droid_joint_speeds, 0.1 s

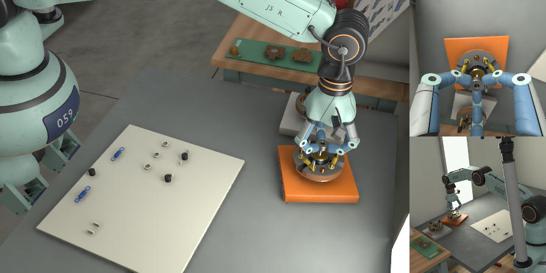R joints 0 60 42 0 69 -165, 673 -1 85, 1 -1 -100, -97 26 -1, 20, tips 0 -20 131, 15 8 132, -16 8 131. Torso joints 272. Base. Camera 666 -708 717, -24 70 -67, 95 32 0

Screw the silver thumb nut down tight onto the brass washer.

[0.00, 0.04, -0.02, 0.00, -0.02, 0.00, 0.96, 0.000, 0.000, 0.000, 0.000, 0.000, 0.000, 0.000, 0.000, 0.000, 0.000, 0.000, 0.000, 0.00]
